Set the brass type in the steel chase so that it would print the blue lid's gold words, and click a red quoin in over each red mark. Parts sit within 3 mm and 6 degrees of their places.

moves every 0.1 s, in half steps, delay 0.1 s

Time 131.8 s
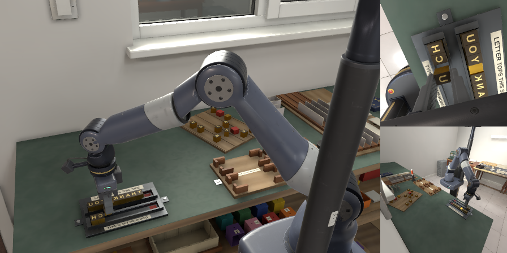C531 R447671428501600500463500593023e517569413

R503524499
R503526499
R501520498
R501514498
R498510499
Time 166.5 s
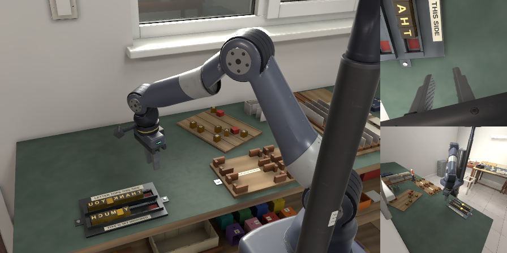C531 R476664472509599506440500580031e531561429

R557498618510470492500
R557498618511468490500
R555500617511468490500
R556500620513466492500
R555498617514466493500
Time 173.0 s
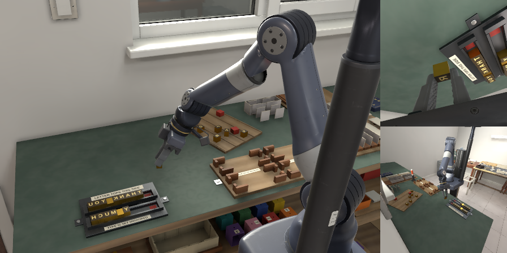C531 R476661465451587496508500400023e551551429

R449500381498464499500
R451504385500468500500
R460520407499476502500
R472536436499486502500
R486540467497492501500
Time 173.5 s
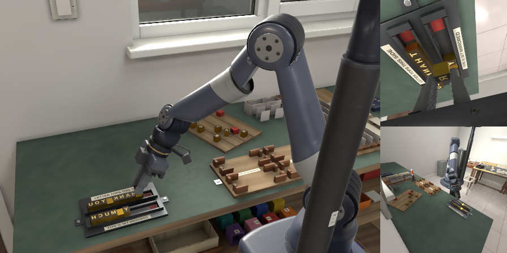C531 R464664437454587482535500407023e543551420

R498530489
R502516501500500500500
hold
hold
hold
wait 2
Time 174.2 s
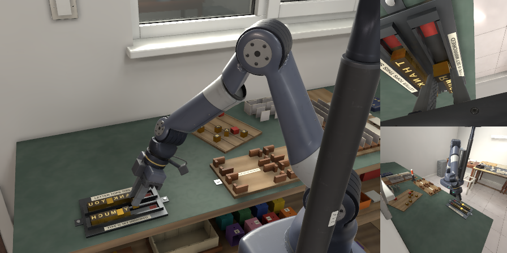C531 R462670434454587481537499407023e538554421

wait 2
R503510499501500503500
R501522498
R500526500
R502520501
R503514499
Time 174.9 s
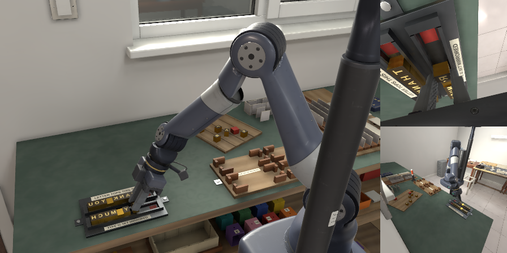C531 R462675434454587481537500407023e536556422

R501508498
R498504499
R497500498
hold
R500500500500500500510
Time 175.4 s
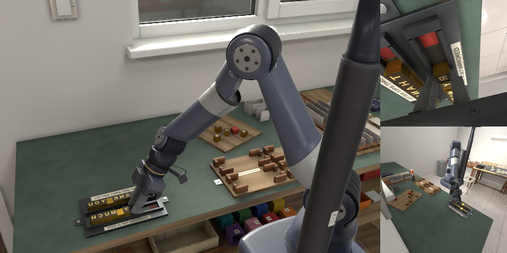C531 R462676434454587481537500407023e534558423

R500500500499500502508
hold
R503498499
hold
hold
hold
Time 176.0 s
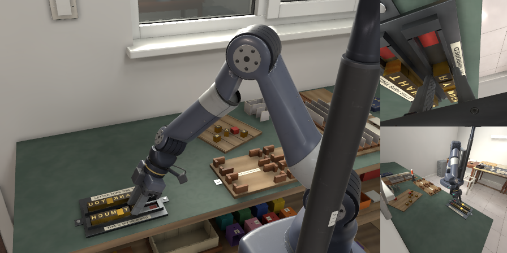C531 R462677434453586481537500407031e534558423

R503482499
R504464505
R511446527501504498500
R522440555502510497500
R534458587504520493500
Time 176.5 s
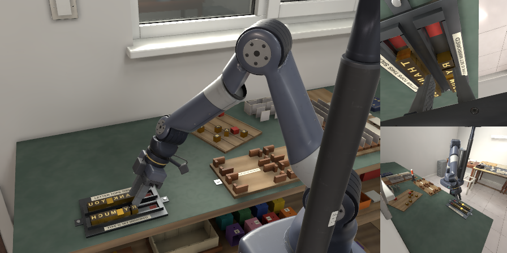C531 R463668437453587482535500406031e538555422

R544482612504526491500
R546496623502532489500
R548498624502536487500
R547498622501540484500
R549500623501544484500
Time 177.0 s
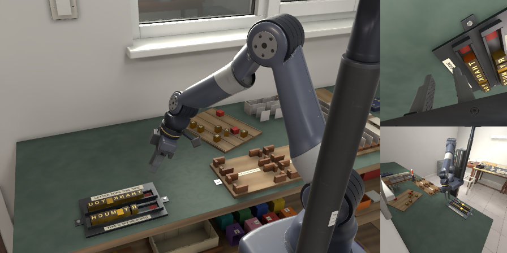C531 R474664468460591497508500400031e545553429

R549500623499544483500
R547500622499544483500
R546500623496546483500
R546500620495546485500
R549500623494546484500
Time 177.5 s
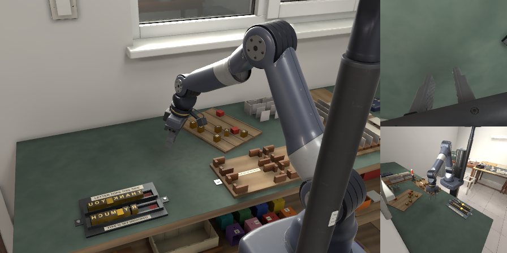C531 R487664502476597508466499406031e546559442

R547500619494542484500
R546500620494540487500
R547500619492538490500
R547500614493532493500
R543500609494528491500
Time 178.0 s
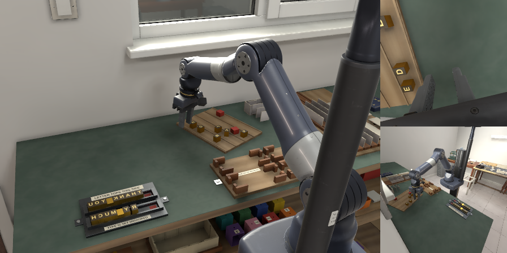C531 R499664536492599507433499426031e544575461

R536510595497522493500
R529524576498514496500
R518528545498508499500
R506528516
R500514500
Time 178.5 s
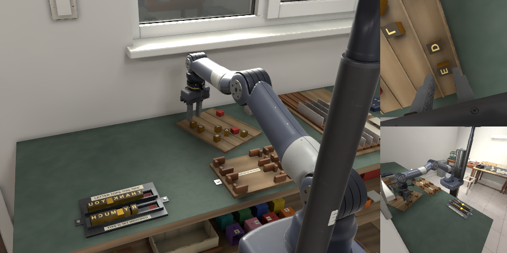C531 R507670556497600503422500437031e545601478

hold
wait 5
R501498498
hold
hold
R499502502500498500500
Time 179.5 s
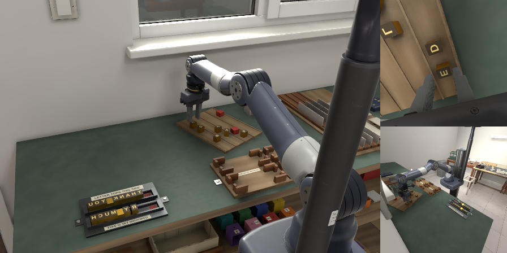C531 R507671556497600504422500437031e544601478

R495508504500496500500
R495516504502496501500
R499518502502494501500
R501518498
R503516499
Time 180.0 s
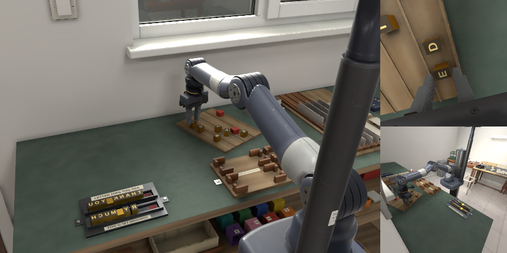C531 R506675556496600504425500434031e544604478

R501510498
R501504498500500500469
R501500498
hold
hold
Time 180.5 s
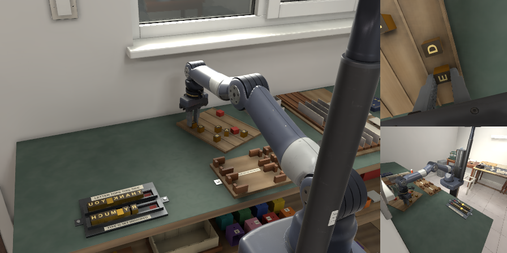C531 R506677556496600504425500434023e544606479

R503494499
R503470499
R501442496
R492430471500506500500
R482434443500516500500
R472454410500528500500
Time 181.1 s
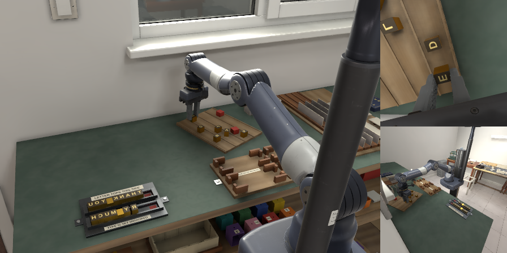C531 R505668554497600504424500435023e544599476

R468480388500540500500
R463494378500550500500
R462496375497556501500
R464498376497560501500
R464498376499564502500
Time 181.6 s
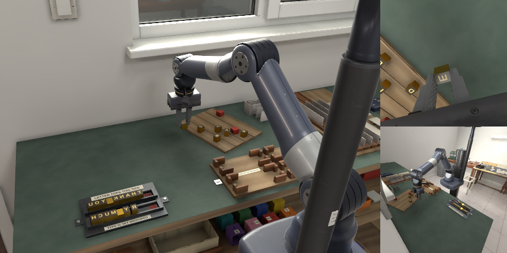C531 R496662525499600506405500470023e542573457

R463498378499566502500
R463498378497568501500
R463498378497570501500
R463496378499570502500
R464496379499566502500
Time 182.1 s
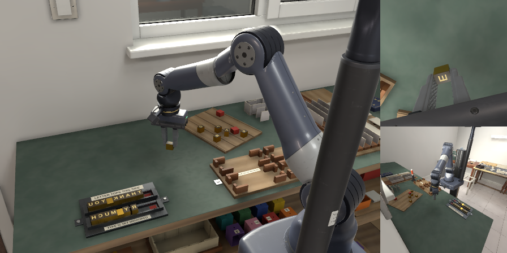C531 R485662491502600505405500532023e538562439

R464498379497564501500
R463498378497562501500
R462498375500560500500
R464500379500552500500
R466504384499544502500
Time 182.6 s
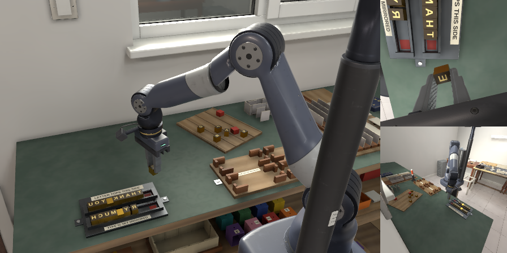C531 R475662458504600504440500580023e535557424

R474522409499532502500
R482538436497520501500
R490538467
R498530492
R502516501
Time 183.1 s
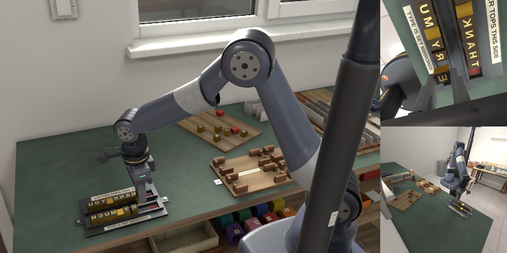C531 R468669436505600502462500593023e529559416

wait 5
R502498501
hold
hold
hold
R504510501501502498500
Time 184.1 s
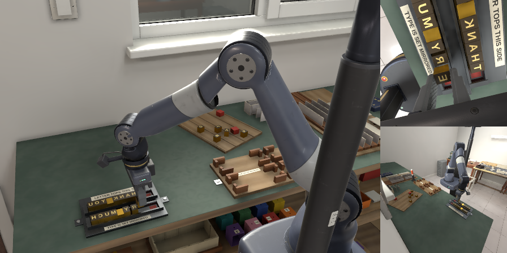C531 R468671436505600501462500593023e528560416

R508522503
R505526503
R503520502
R500514500
R498508499
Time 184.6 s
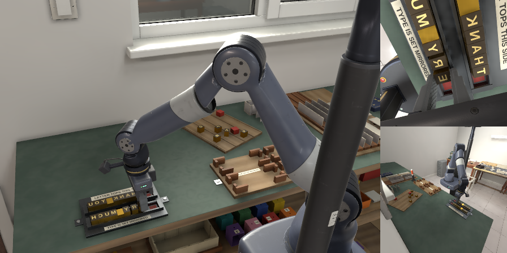C531 R469677437506600502463500593023e526562417

R497504498
R497500498
R495498497
R495498497
hold
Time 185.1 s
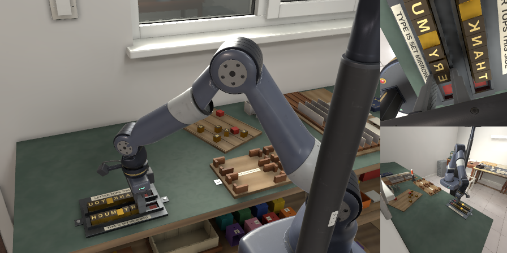C531 R467678436505600502463500593023e524563417

R501500498500500500510
R501500498500500500508
hold
R502498501
hold
hold
